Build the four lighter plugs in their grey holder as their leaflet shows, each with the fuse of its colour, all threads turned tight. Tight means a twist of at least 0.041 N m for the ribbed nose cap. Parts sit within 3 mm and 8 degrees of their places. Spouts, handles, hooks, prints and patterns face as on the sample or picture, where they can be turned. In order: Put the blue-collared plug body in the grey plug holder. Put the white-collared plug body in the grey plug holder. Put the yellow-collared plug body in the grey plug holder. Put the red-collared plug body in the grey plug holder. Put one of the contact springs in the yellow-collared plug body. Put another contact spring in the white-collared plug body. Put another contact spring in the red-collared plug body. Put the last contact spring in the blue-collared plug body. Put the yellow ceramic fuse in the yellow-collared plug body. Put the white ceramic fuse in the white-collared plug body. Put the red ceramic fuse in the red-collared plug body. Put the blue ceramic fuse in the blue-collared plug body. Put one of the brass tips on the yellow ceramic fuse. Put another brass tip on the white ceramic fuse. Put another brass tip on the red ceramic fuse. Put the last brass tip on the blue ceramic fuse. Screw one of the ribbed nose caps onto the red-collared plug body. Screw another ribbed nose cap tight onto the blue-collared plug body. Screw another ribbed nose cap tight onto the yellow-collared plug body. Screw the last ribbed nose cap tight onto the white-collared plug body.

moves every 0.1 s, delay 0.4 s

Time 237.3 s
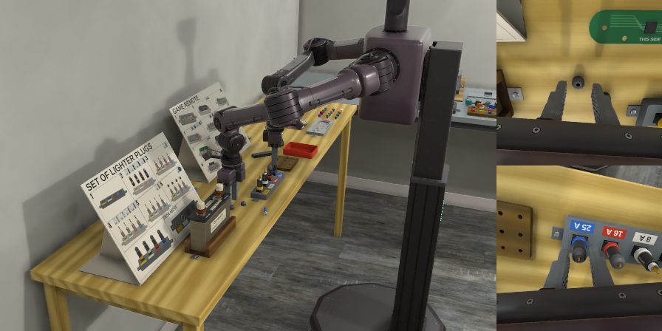C524 R523700716500600500491500400025e564608772 L486711655500600500543500590032e525610600

R501499501500442500500
R501499500500442500500
R501499500500442500500e495482492
R501499501500442500500
R501499501500442500500
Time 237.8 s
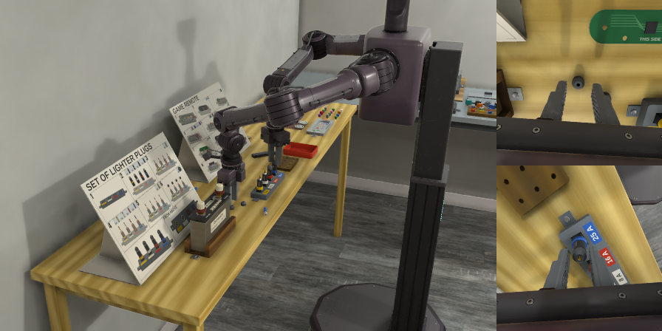C524 R523700716500600500574500433025e563601771 L486711655500600500543500590032e525610600

R502500500499442500500e497483490
R502499500499442500500
R501499501500442501500
R501499501500442501500e497483484
R502499500500443500500e498487488
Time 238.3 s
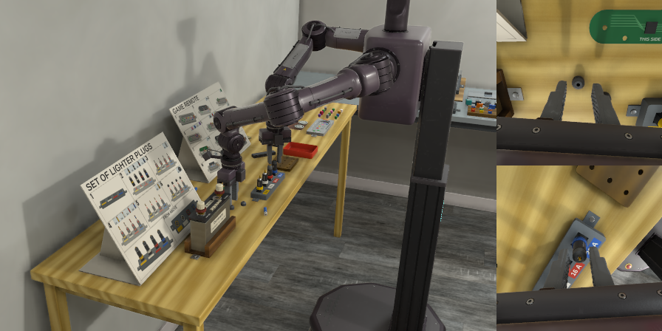C524 R523700716500600500593500537025e561591767 L486711655500600500543500590032e525610600

R501499500500443500500e499496495
R501500501500442500500e499502498
R501499501500442500500e500500500
R502499500500442500500e500500500
R502499500500442500500e500502501
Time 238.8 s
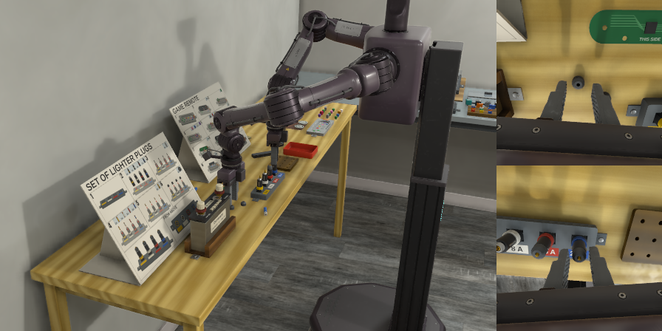C524 R523700716500600500507500600025e560582761 L486710655500600500543500590032e525610600

R501499500500442500500e499500497
R501500500500443500500e499500497
R501500500499442500500e500500500
R501499501499442500500e500502501
R501499502500446501489
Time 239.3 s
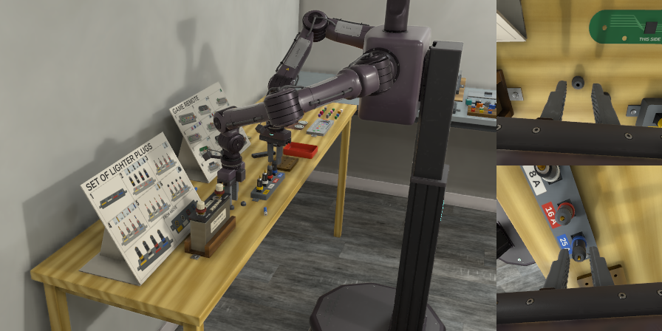C524 R523700716500600500413500550025e560582760 L486711655500600500543500590032e525610600

R502500501500467501500
R501499500500489500500
hold
R501499501500504500500
R501499500500525500500e500520513
